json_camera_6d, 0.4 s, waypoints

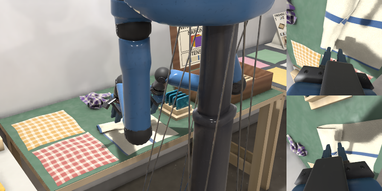R 39 67 1725, -22 71 67, 55 66 -52, 24. L -128 104 1646, -21 71 67, 55 66 -52, 24. Base. Camera 1678, -1 -91 -42
{"right": {"position": [0.039, 0.067, 1.725], "rotation": [0.809, -0.255, 0.529, 0.546, 0.659, -0.518], "gripper": 0.024}, "left": {"position": [-0.128, 0.104, 1.646], "rotation": [0.810, -0.256, 0.527, 0.545, 0.658, -0.519], "gripper": 0.024}, "base": [0.000, 0.000, 0.000]}

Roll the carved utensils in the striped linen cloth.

{"right": {"position": [0.075, 0.099, 1.687], "rotation": [0.810, -0.256, 0.528, 0.575, 0.527, -0.626], "gripper": 0.029}, "left": {"position": [-0.085, 0.142, 1.599], "rotation": [0.810, -0.255, 0.527, 0.574, 0.528, -0.626], "gripper": 0.029}, "base": [0.000, 0.000, 0.000]}
